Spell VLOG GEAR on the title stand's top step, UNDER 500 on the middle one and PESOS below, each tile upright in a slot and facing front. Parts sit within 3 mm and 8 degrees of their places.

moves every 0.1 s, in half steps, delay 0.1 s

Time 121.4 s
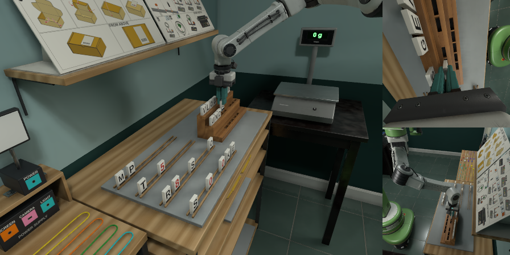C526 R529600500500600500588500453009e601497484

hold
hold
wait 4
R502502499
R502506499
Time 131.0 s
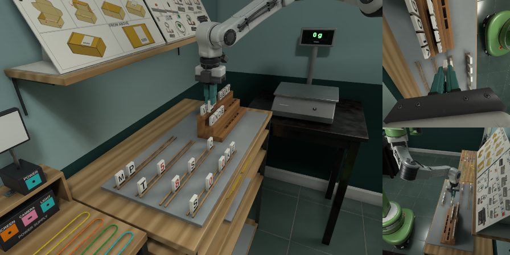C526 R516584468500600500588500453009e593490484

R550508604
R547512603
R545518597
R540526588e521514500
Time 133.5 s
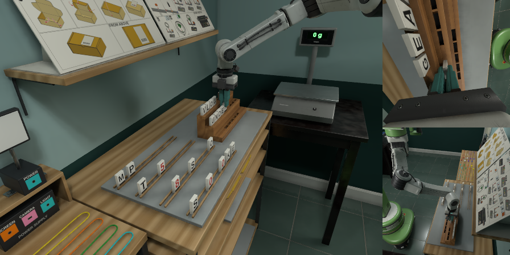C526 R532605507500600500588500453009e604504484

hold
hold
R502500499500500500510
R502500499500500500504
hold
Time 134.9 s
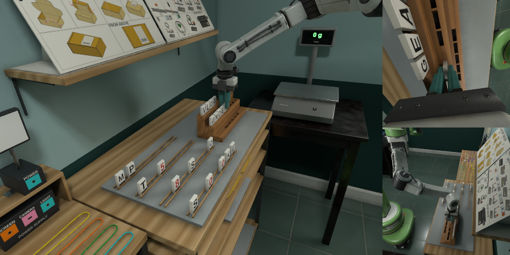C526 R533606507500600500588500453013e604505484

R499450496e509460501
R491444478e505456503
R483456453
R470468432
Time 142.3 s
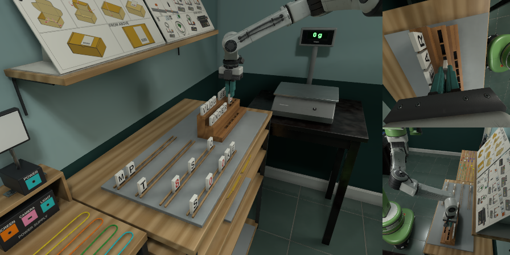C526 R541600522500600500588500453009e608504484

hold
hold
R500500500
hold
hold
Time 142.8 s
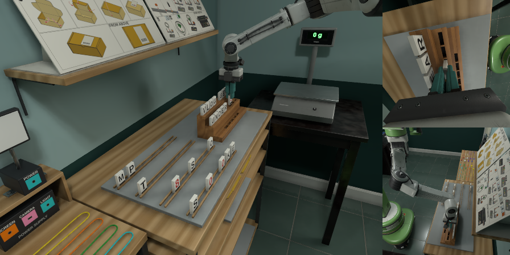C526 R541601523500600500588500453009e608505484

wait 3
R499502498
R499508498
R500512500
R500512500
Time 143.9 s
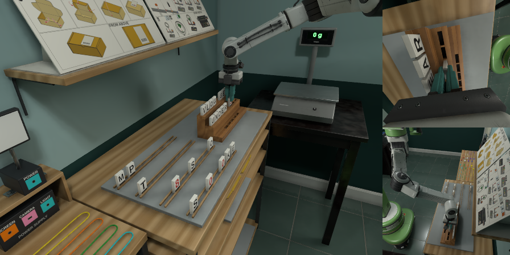C526 R541605523500600500588500453009e607507483

hold
R502500499
hold
hold
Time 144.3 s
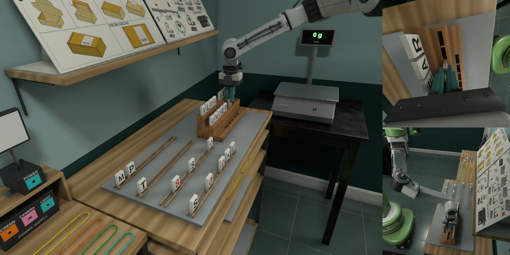C526 R541606522500600500588500453009e607508483

R500500500
R500500500500500500510
R500500500500500500504
hold
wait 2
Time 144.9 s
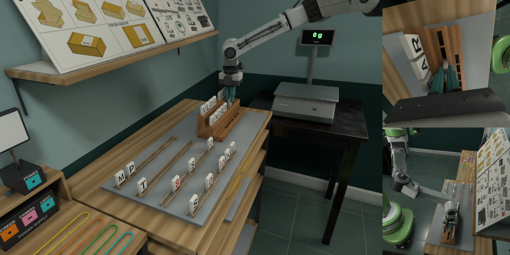C526 R541606522500600500588500453013e607508483

hold
hold
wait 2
R500474500e504474501
R499450496
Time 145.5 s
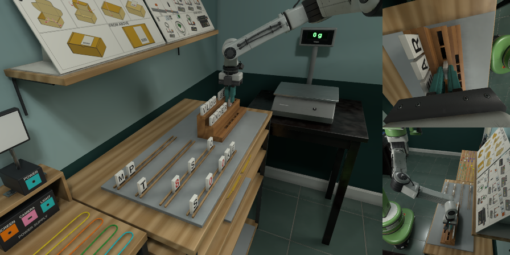C526 R541606522500600500588500453013e607508483

R494444475
R488458443
R480470416
R474482399500500500508e507474502
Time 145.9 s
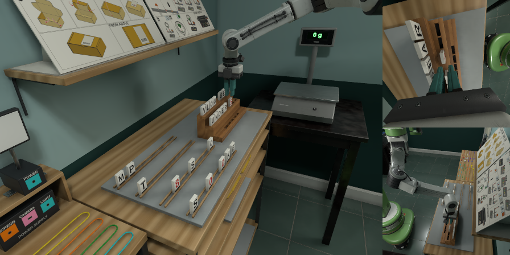C526 R539595515500600500588500453013e610500484

R471496389e494482502
R471504388e488496502
R471508389e482508504
R471514389e477514501
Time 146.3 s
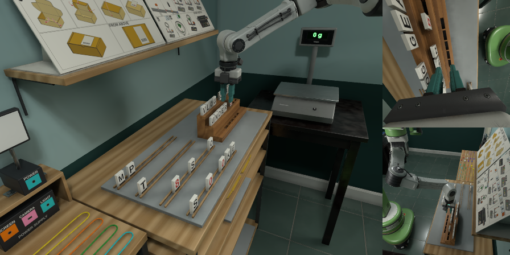C526 R533595492500600501588500453021e610497484

R470516390
R470516390
R471520389
R471520389
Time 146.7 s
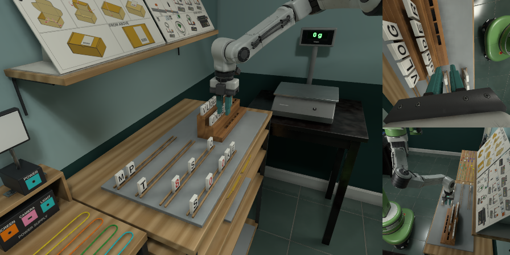C526 R527598469500600500588500453021e604501484

R470522392e442536495
R470522392
R472520391
R471520389
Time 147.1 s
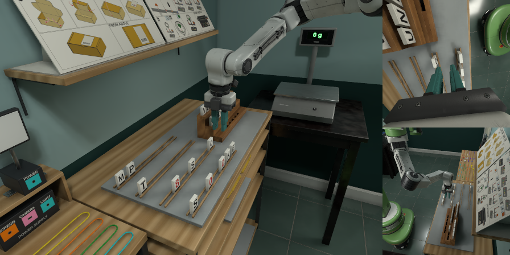C526 R520603446500600500588500453021e592509483

R470522392
R470522392
R471522389e420548465
R472522391e418544459
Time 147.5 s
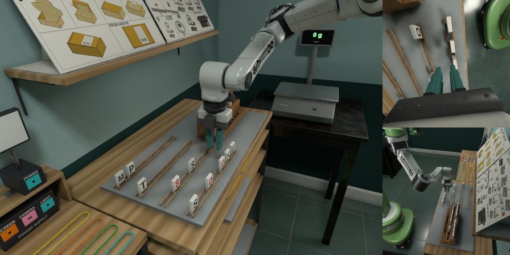C526 R514607423500600500588500453021e577520478

R473520400
R476516411
R485512438
R490506463
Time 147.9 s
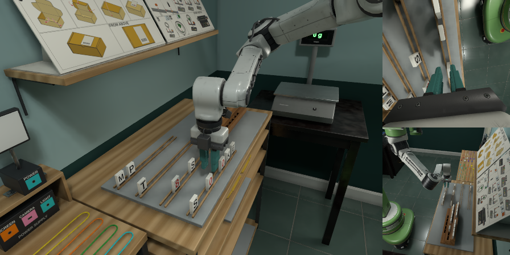C526 R509611403500600500588500453021e561529469

R496502487
R499500496
hold
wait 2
R500516500
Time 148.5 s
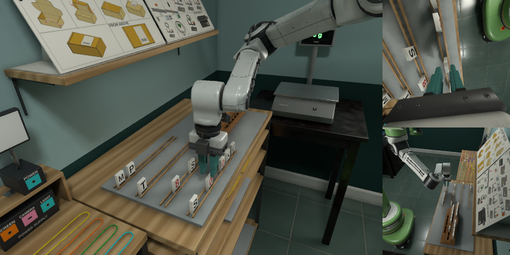C526 R508612400500600500588500453021e558532466

R500532500
R500532500
R500522500
R500510500
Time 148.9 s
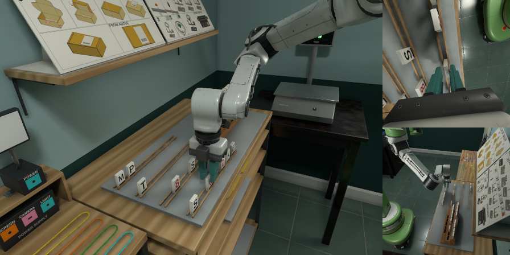C526 R508617400500600500588500453021e558534465

hold
hold
R500500500500500500479
hold
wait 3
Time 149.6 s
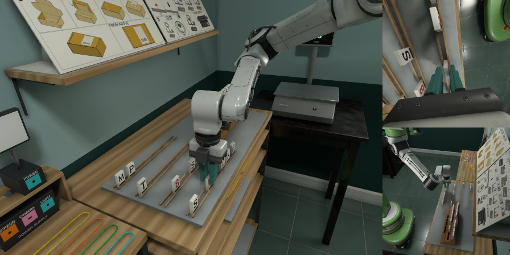C526 R508618400500600500588500453015e558535465

hold
hold
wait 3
R500480500
R503460503
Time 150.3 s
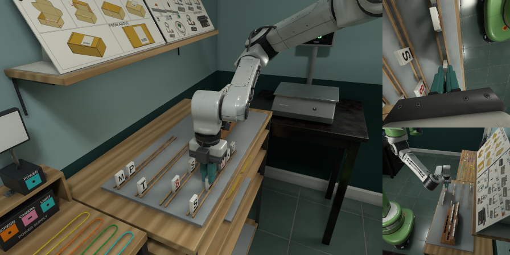C526 R508618400500600500588500453009e558535465

R512450524
R521452548e535456537
R529456571e555446548
R535460585
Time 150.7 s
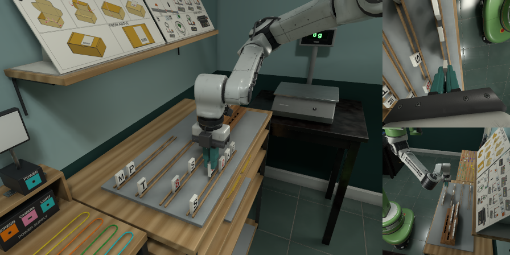C526 R511608407500600500588500453009e562529470

R538466595
R542470600
R543476604
R544482606
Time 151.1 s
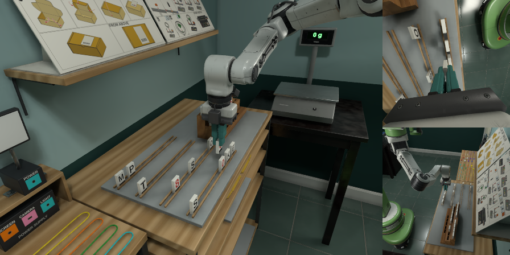C526 R519601427500600500588500453009e579518479

R542486606e586450519
R542488606e579450513
R542490606e578458507
R542494606e572464502
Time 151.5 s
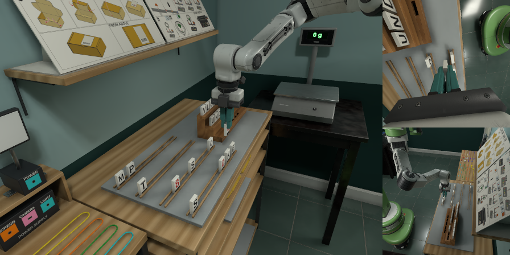C526 R528598449500600500588500453009e597507484

R542496606e563466499
R540496607e558468496
R540496607e549472495
R539498609e537476497
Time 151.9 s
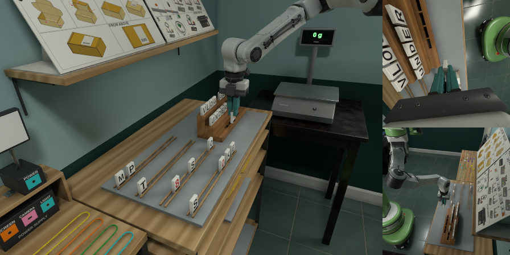C526 R537598472500600500588500453009e611500484

R536500608e530482497
R534500609e522488497
R532500609e516496499
R530502610e506502500
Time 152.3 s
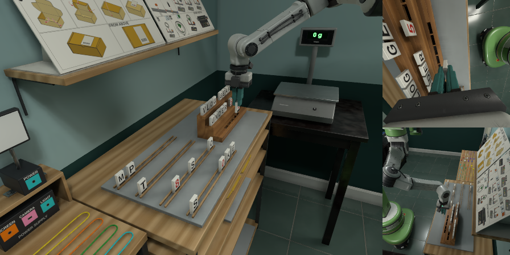C526 R545598495500600500588500453009e618496483

R526504609e496508499
R522506609e486516502
R513508601e474520504
R502508587
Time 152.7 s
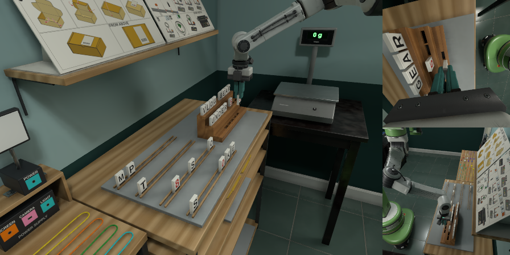C526 R550599518500600500588500453009e617498483

R489506566
R478508545
R475508520
R478506505
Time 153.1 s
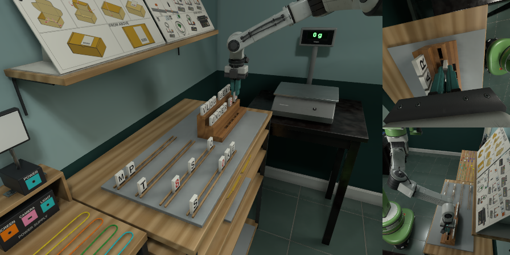C526 R547601530500600500588500453009e610503484

R487504498
hold
hold
hold
hold
